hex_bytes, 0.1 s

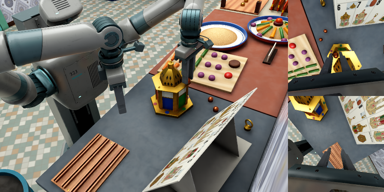R -121 553 577, 0 100 0, 23 0 -97, 42. L 132 641 801, -1 100 0, -66 0 -75, 28. Base. Camera 794, -5 67 74, 100 8 0

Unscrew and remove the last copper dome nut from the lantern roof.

800800800800800800AB28018027FB7FD80466BC8D800800800
